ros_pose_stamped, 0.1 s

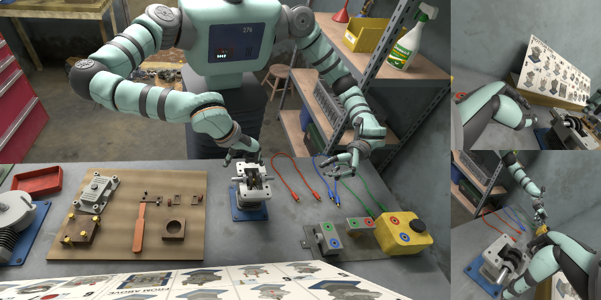R 489 -93 188, 1 0 -100, 22 98 1, 59, tips 13 -10 103, 13 87 105, 5 37 63. L 541 137 157, -19 -95 -26, -98 20 0, 5, tips 13 -26 104, 13 -52 105, 5 -37 62. Base. Camera 871 -292 678, -65 24 -72, 29 96 6
right_pose: {position: {x: 0.4892, y: -0.0927, z: 0.1881}, orientation: {x: 0.110, y: 0.994, z: 0.002, w: 0.007}}
right_gripper: {position: 0.0588}
right_thumb: {thumb_x: 0.0125, thumb_y: -0.0096, thumb_z: 0.1035}
right_index: {index_x: 0.0129, index_y: 0.0868, index_z: 0.1046}
right_middle: {middle_x: 0.0051, middle_y: 0.0368, middle_z: 0.0634}
left_pose: {position: {x: 0.5406, y: 0.1368, z: 0.1574}, orientation: {x: 0.502, y: -0.614, z: 0.385, w: 0.472}}
left_gripper: {position: 0.0054}
left_thumb: {thumb_x: 0.0128, thumb_y: -0.0265, thumb_z: 0.1044}
left_index: {index_x: 0.0129, index_y: -0.0520, index_z: 0.1051}
left_middle: {middle_x: 0.0053, middle_y: -0.0369, middle_z: 0.0624}
base: {forward: 0.0000, left: 0.0000, turn_left: 0.000}

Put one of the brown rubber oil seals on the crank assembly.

right_pose: {position: {x: 0.4877, y: -0.0990, z: 0.1856}, orientation: {x: 0.144, y: 0.989, z: 0.002, w: 0.007}}
right_gripper: {position: 0.0418}
right_thumb: {thumb_x: 0.0125, thumb_y: 0.0054, thumb_z: 0.1045}
right_index: {index_x: 0.0129, index_y: 0.0758, index_z: 0.1056}
right_middle: {middle_x: 0.0051, middle_y: 0.0369, middle_z: 0.0629}
left_pose: {position: {x: 0.5406, y: 0.1367, z: 0.1574}, orientation: {x: 0.502, y: -0.614, z: 0.385, w: 0.472}}
left_gripper: {position: 0.0057}
left_thumb: {thumb_x: 0.0128, thumb_y: -0.0263, thumb_z: 0.1045}
left_index: {index_x: 0.0125, index_y: -0.0525, index_z: 0.1051}
left_middle: {middle_x: 0.0046, middle_y: -0.0368, middle_z: 0.0625}
